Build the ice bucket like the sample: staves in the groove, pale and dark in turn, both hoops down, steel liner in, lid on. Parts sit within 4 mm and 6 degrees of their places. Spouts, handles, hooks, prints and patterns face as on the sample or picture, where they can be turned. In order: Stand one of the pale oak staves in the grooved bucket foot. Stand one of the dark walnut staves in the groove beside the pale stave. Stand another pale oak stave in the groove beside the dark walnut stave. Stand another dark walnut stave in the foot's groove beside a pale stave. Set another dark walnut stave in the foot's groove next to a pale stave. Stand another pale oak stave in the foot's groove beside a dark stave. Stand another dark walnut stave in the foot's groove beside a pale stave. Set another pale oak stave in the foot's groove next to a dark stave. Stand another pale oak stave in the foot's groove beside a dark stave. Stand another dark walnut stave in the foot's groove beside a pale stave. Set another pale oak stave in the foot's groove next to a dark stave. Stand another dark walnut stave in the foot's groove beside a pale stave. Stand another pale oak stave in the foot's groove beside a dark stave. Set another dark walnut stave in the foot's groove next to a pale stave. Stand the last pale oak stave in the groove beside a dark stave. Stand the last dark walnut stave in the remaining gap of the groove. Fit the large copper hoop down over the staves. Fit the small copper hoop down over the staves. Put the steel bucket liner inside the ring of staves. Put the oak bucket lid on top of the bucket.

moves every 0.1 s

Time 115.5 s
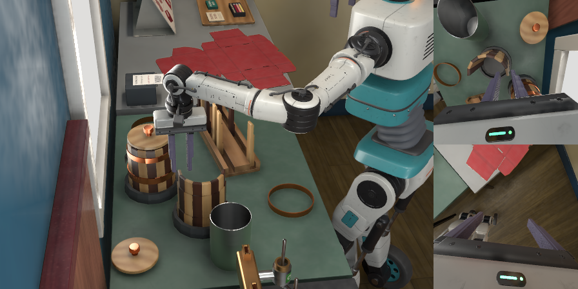C535 R616702757499600500563500578128e690621747 L477732562500600500401500487030e547671534

Re500500501 L521493526500537500500e505506497
L524500530500543500500e505507497
L524500532500543500500e503502498
L525501531500543499500e502501499
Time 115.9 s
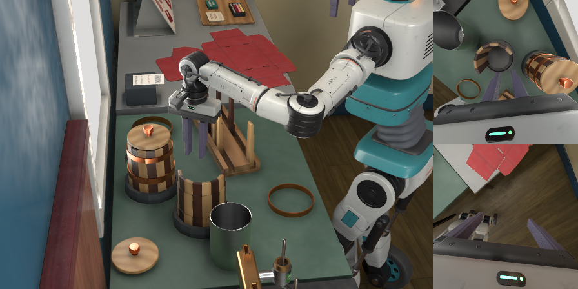C535 R616702757499600500563500578128e690620747 L487730574499600500411499546030e549673532

L524500531500544499500e499501501
L524500531500543499500
L524501531500543499500
L524500531500543499500
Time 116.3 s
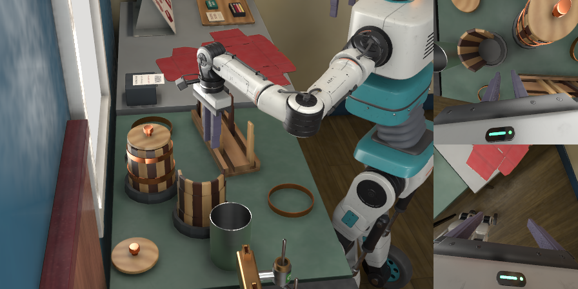C535 R616702757499600500563500578128e690620747 L498731588499600500459500591030e549673533

L525500531500543499500
L524500531501543500500
L524500531501543500500
L524500531500544499500
